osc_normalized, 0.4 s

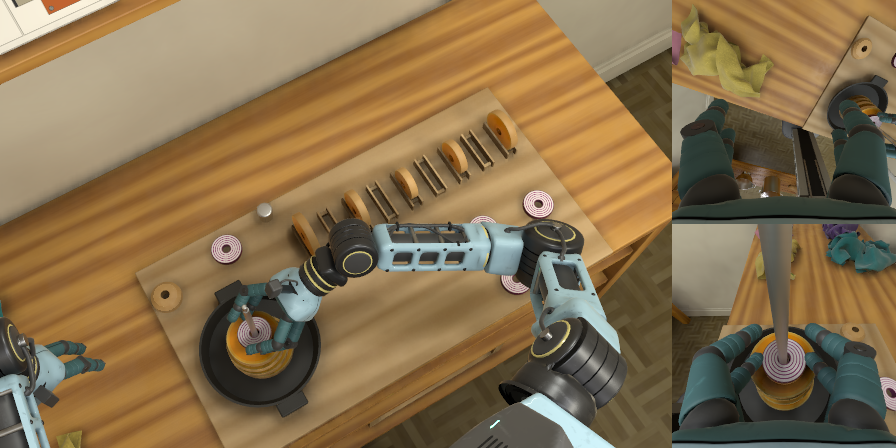R 486 -50 140, 31 79 -53, 93 -36 0, 44, tips 19 -30 131, 19 30 131, -19 32 131, -19 -32 131. L 596 203 293, 0 0 -100, 0 -100 0, 112, tips 19 66 131, 19 -66 131, -19 -66 131, -19 66 131. Base. Camera 145 127 1408, 25 -29 -92, -78 -62 -2

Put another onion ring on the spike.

[0.000, 0.000, -0.002, 0.000, 0.000, 0.000, 0.17, 0.000, -0.019, -0.003, 0.000, 0.021, 0.000, 0.000, 0.009, 0.000, 0.000, -0.011, -0.001, 0.000, 0.000, 0.000, 0.000, 0.000, 0.000, -1.00, 0.000, 0.000, 0.000, 0.000, 0.000, 0.000, 0.000, 0.000, 0.000, 0.000, 0.000, 0.000, 0.000, 0.000, 0.000]
